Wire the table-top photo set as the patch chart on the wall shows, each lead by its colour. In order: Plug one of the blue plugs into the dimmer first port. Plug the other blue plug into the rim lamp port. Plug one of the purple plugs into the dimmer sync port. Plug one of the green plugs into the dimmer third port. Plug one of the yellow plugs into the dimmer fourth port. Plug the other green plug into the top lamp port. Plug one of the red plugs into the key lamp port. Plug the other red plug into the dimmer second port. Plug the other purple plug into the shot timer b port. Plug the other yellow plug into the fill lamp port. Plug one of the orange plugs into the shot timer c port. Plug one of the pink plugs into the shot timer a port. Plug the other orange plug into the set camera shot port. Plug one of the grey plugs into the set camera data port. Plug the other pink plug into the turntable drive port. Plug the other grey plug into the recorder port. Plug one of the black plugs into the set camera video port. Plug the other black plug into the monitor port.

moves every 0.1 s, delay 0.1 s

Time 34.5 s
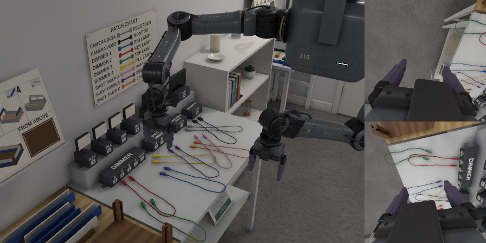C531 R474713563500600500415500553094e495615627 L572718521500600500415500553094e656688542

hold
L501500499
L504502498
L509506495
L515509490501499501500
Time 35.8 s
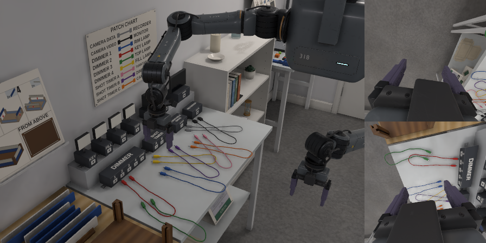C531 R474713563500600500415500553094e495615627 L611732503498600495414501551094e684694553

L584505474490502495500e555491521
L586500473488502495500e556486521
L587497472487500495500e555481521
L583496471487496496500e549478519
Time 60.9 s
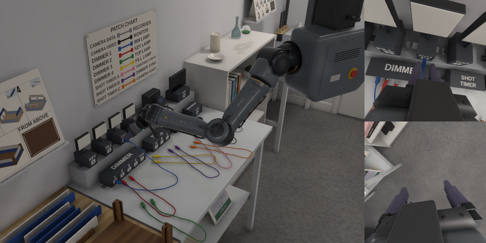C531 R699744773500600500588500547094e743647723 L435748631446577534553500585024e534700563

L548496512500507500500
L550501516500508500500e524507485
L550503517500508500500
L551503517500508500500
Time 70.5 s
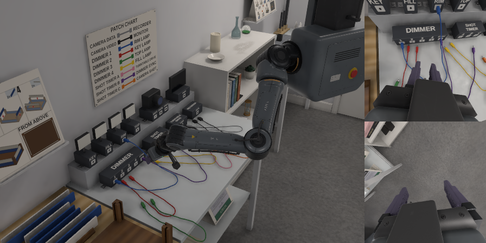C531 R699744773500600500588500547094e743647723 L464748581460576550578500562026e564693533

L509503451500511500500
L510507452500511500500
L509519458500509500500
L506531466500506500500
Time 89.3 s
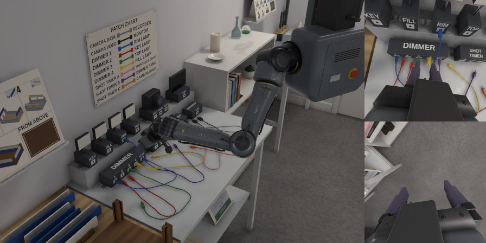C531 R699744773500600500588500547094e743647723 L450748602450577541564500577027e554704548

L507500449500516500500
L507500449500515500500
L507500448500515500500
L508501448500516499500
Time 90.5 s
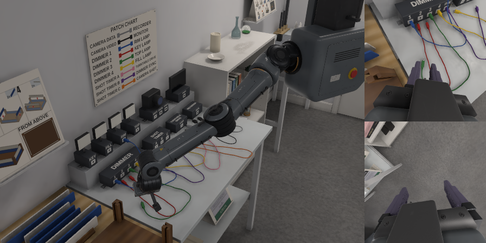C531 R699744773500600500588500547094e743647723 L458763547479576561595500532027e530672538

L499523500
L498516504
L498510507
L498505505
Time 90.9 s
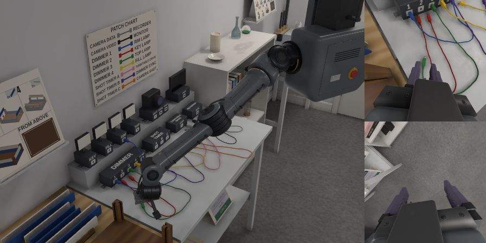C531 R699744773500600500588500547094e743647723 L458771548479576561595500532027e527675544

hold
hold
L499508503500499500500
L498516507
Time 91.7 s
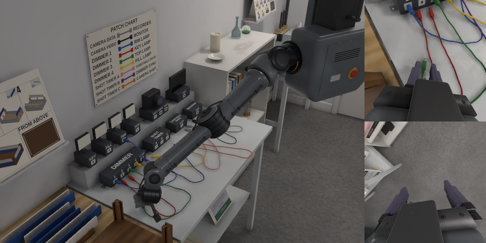C531 R699744773500600500588500547094e743647723 L457780551478576561594500534027e526680549

hold
L500502500
hold
L500500500500500500473
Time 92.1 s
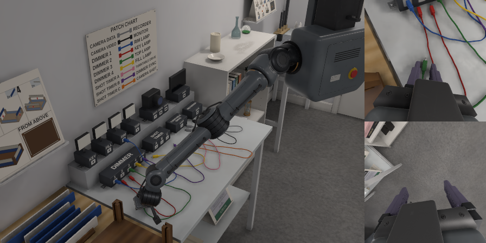C531 R699744773500600500588500547094e743647723 L456783552478577560594500534027e526682551

L500500500
hold
hold
hold
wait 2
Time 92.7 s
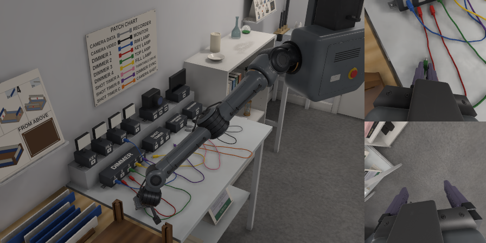C531 R699744773500600500588500547094e743647723 L456783552478577560594500534011e526682551

hold
L500499500
L500490500500499500500
L499480499
L499472499e501487488
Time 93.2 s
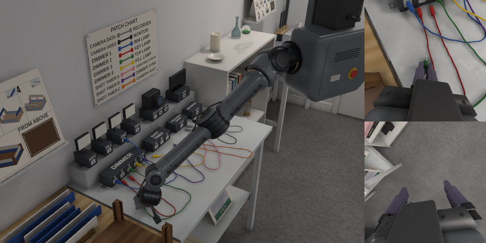C531 R699744773500600500588500547094e743647722 L456781552477577560594500535011e526681550

L501468501
L502466503e514489477
L502461502e523488470
L501457503e526489470
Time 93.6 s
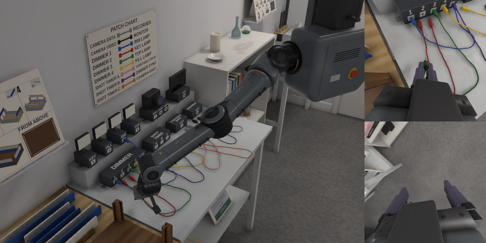C531 R699744773500600500588500547094e743647723 L456770552477577560593500536011e530676542

L500463517501498500500
L500474534501494500500
L500486544501491500500
L499494548501490500500
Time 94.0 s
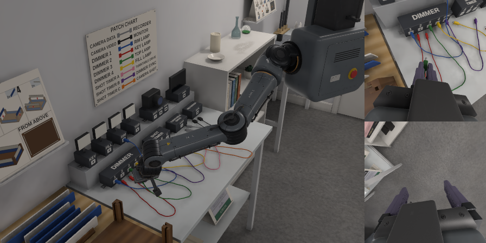C531 R699745773500600500588500547094e743647722 L456752559475577559592500539011e543676531

L498498550500490501500
L499498551500491501500
L500499550501491500500
L500499549501490500500
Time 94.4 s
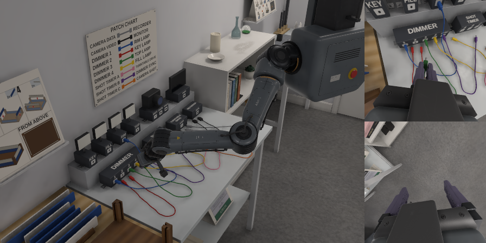C531 R699744773500600500588500547094e743647723 L456750581466577554585501553011e552688533

L500498549500490500500
L500498550500491500500
L499499549500491500500
L500499548500490500500
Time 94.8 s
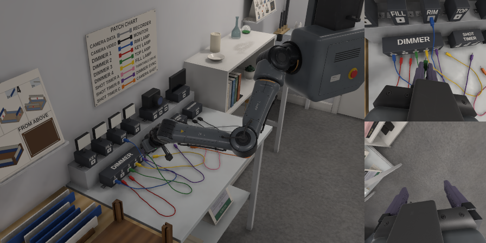C531 R699744773500600500588500547094e743647722 L456750603458577549576500565011e553696540

L500498549500490500500
L500498549500491500500
L500498549500491500500
L500498549500491500500
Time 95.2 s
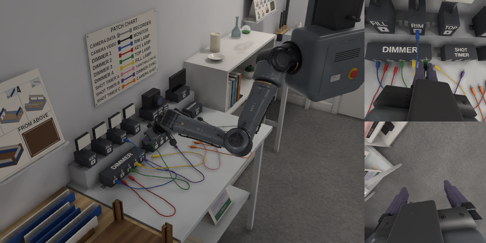C531 R699744773500600500588500547094e743647722 L456749625452577542566500575011e549703550

L499500548500491500500
L498502544500491501500
L495508532500494501500
L492514519
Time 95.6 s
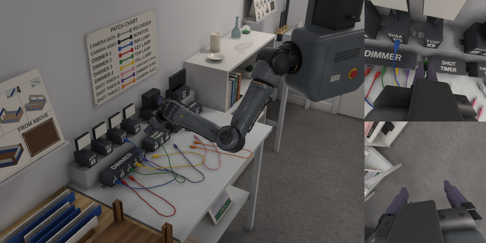C531 R699744773500600500588500547094e743647723 L455749646446577534554500584011e544708563

L490512509
L490506505
L494502502
L498500501
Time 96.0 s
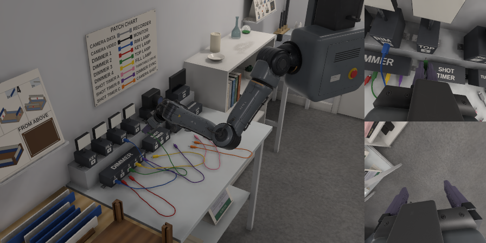C531 R699744773500600500588500547094e743647723 L451754651445577533553501585011e541708569

hold
hold
hold
L495499501
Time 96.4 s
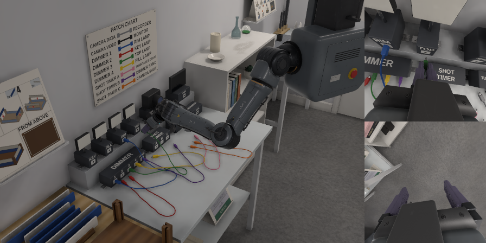C531 R699744773500600500588500547094e743647722 L450754652445577534553501585011e540708569

L490499501
L489499503
L491500504
L492499505501499500500
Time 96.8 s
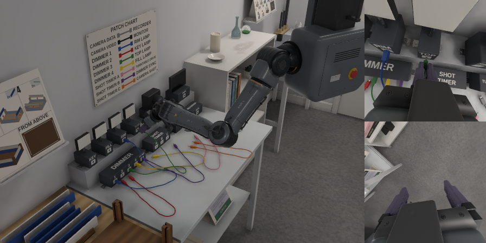C531 R699744773500600500588500547094e743647722 L447754653445577534553500585011e538707571

L490498506
L488496507502499501500
L486495508
L488495506
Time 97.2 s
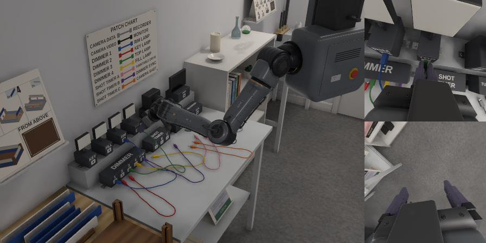C531 R699745772500600500588500547094e743647722 L445754654446577534552499585011e537707574

hold
L492497504501500502500
L495498502500500502500
L496499502
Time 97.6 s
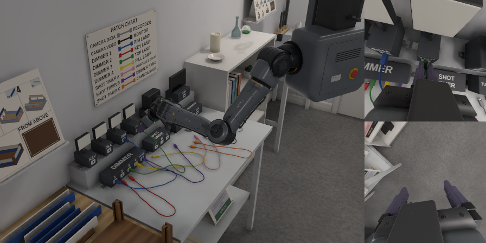C531 R699745772500600500588500547094e743647722 L445754654446577534552499585011e536707574

hold
hold
L498499501
L499499500501500501513
hold
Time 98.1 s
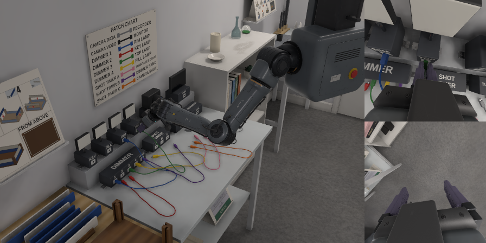C531 R699744773500600500588500547094e743647722 L445754654446577533552500585011e537707573

L499499500500500500500
hold
hold
L501501500
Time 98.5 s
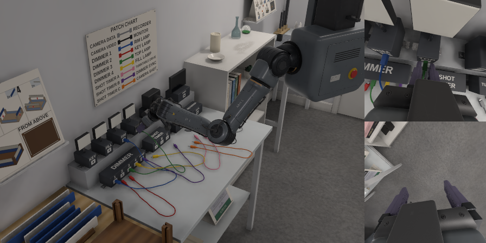C531 R699744773500600500588500547094e743647722 L444753654446577534552500585024e537707573

L502499500
L504491497
L506482491500501500476
L503482477501502501500
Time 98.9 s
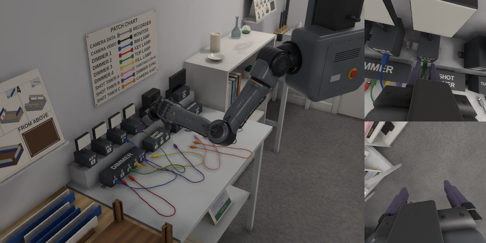C531 R699744773500600500588500547094e743647722 L445752653445577534552500585024e537707573

L498488463501504501500
L492495455501506501500
L488499452502506502500
L487502451502506502500
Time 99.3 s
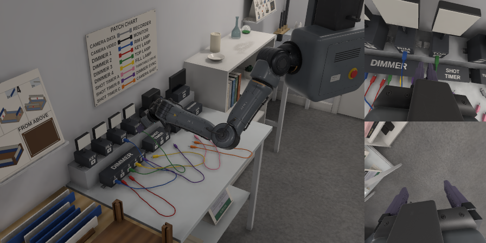C531 R699744773500600500588500547094e743647722 L445746639446575538557500582004e540705563

L487503451501506502500
L487502451501506502500
L487502451502506502500
L487504451502506502500
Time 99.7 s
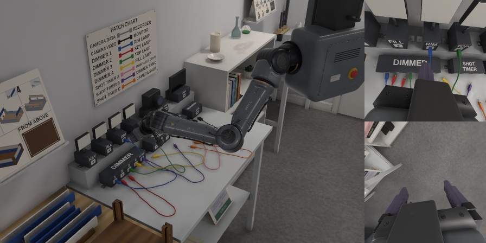C531 R699744773500600500588500547094e743647722 L439747617448573545565500576000e543700553

L488508453501506502500
L490519458501505502500
L491530465501503501500
L494541477
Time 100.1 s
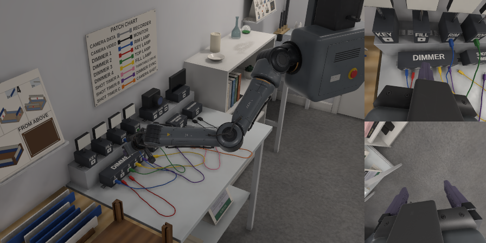C531 R699744773500600500588500547094e743647722 L434751596450570551571500570000e541695547

L497545488
L499544495500500500500
L500538498
L499528498
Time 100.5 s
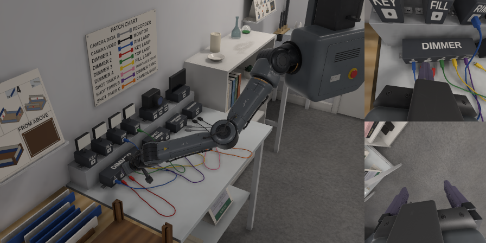C531 R699744773500600500588500547094e743647723 L432770589451569553572499569000e536695552

L499520497499500500519
L499510498
hold
hold
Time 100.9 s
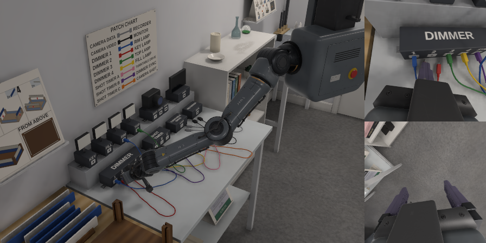C531 R699744773500600500588500547094e743647722 L432779589451569552573500569000e532695558

hold
hold
hold
hold
L501502501500498500500
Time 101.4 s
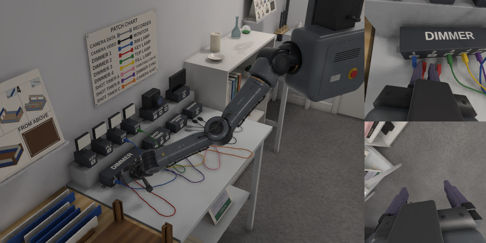C531 R699744773500600500588500547094e743647723 L432779588451570552572500569019e532695558

L501503501500497500500
L501506501
L501508501
L500505500
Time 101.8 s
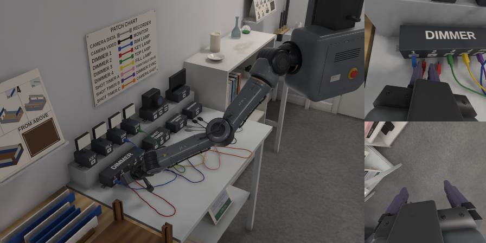C531 R699744773500600500588500547094e743647722 L432781589449570551571500571019e533697558

hold
hold
L501501500500500500481
hold
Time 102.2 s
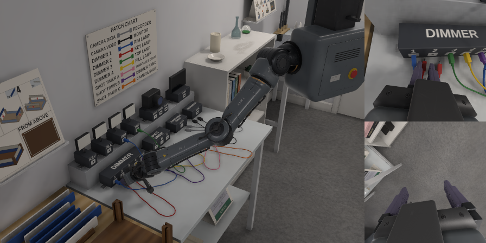C531 R699744773500600500588500547094e743647723 L432782589449570551571500571019e533697559

hold
hold
hold
hold
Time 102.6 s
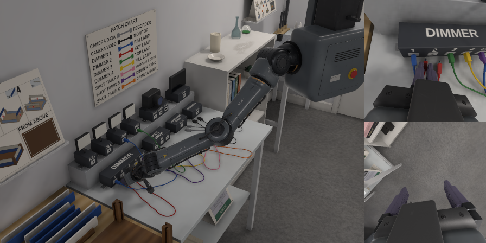C531 R699744773500600500588500547094e743647722 L432782589449570551571500571011e533697559

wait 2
L501490500
L502478499
L501467496500499500500
L498459494500498500500
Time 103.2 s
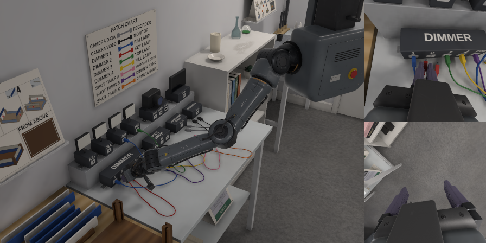C531 R699744773500600500588500547094e743647723 L433776588449570550570500571011e536697555

L487458492500495500500
L474462491501491500500
L463470490501488500500
L460479490500487500500
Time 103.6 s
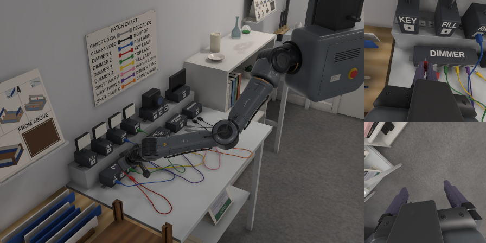C531 R699744773500600500588500547094e743647722 L425758585444569545563499578011e538694549

L466487496499491501500
L475494502499495500500
L483498505
L489499505500499500500
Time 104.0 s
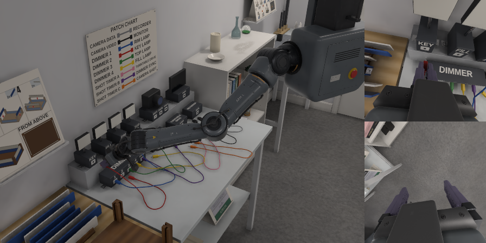C531 R699744773500600500588500547094e743647722 L411753584439570538553500585011e528689555

L495499503
L499500501
hold
hold
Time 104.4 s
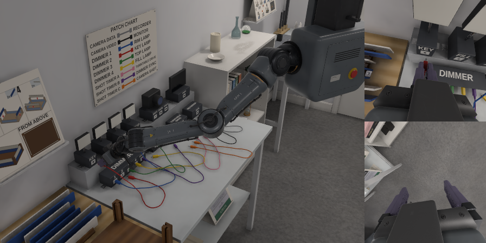C531 R699744773500600500588500547094e743647723 L409753585439570538553500585011e525687558

L494500501
L489499501
L488498503
L491500504
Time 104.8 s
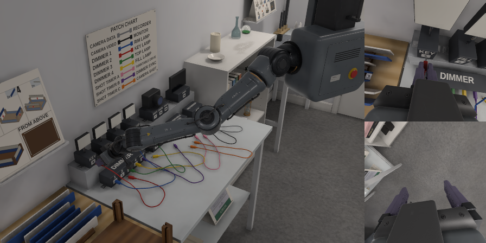C531 R699744773500600500588500547094e743647722 L407753585439570538553500585011e522685561

L492500505500500501500
L491498506
L489495507501500502500
L487493508502500503500
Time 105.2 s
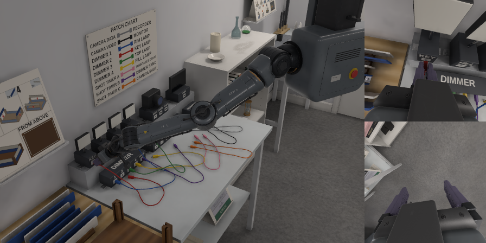C531 R699744773500600500588500547094e743647723 L404753586439570538553500585011e517682565

L488492508
L491493505501500503500
L494496503501500502500
L498498501500500501500
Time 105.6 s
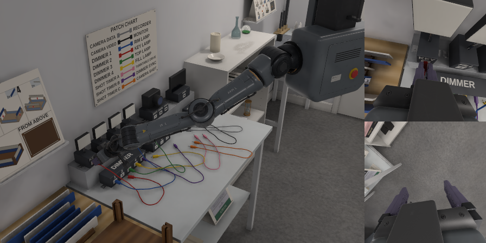C531 R699744772500600500588500547094e743647723 L403753587439570538553500585011e515681567

hold
hold
L498498502
hold
hold
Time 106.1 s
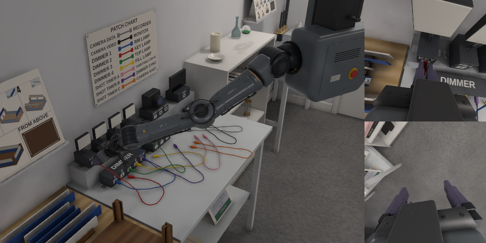C531 R699744773500600500588500547094e743647722 L403753587439570538553500585011e516682566

L499499501
L499499501500500501513
hold
L499499500501500500500
hold
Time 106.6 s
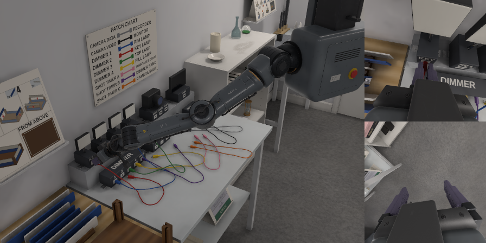C531 R699744773500600500588500547094e743647722 L403753587439569538553500585021e517682566

L501499500
L505493498
L510486497500499500476
L519486501499496499500
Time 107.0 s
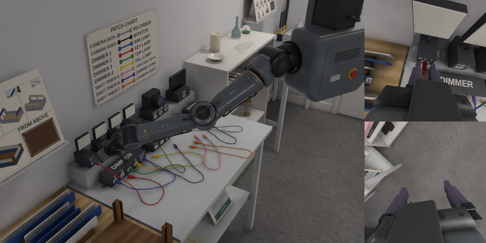C531 R699744773500600500588500547094e743647722 L404750587439569538552500585024e518683564

L528488505499494498500e535526478
L535495509499491497500
L539501514499487496500
L541508517499486496500
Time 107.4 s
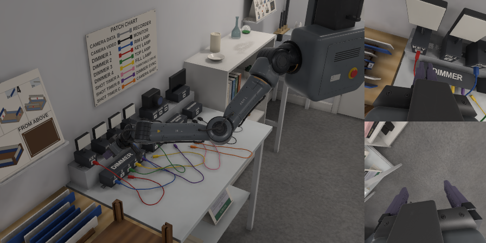C531 R699744773500600500588500547094e743646723 L417746589437572529542500591003e532693554

L541513518499487496500
L535523516499490497500
L527533513499493498500
L518539509
